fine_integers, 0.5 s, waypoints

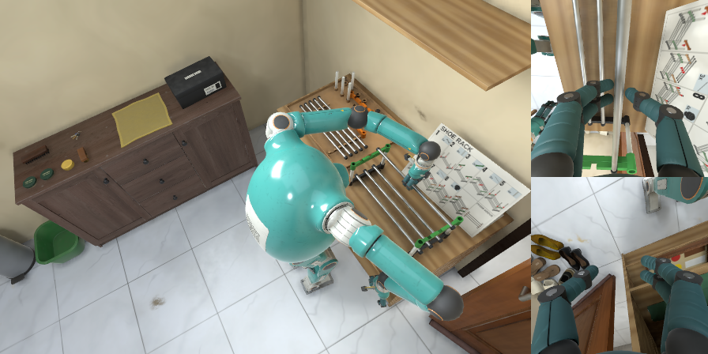R 124 -393 636, -1 2 -100, 34 94 2, 59, tips 0 -39 145, 12 37 146, -12 37 146. L 462 -135 900, 0 0 -100, 100 -1 0, 15, tips 0 17 145, 12 -16 147, -12 -16 147. Base. Camera -267 -527 2115, 14 53 -84, 88 -46 -14
12376,-39256,63592,-5425,-30819,-315,5907,0,-3872,14531,1152,3745,14628,-1151,3745,14628,46160,-13460,90048,-22261,-22110,-35,1543,0,1659,14510,1151,-1594,14716,-1152,-1593,14657,0,0,0

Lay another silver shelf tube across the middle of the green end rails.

12355,-39258,63619,-5297,-30842,-300,5969,0,-3900,14534,1152,3780,14632,-1152,3780,14632,45691,-10996,93647,-22262,-22108,-32,1767,0,1773,14509,1151,-1734,14714,-1152,-1646,14653,10,5,5
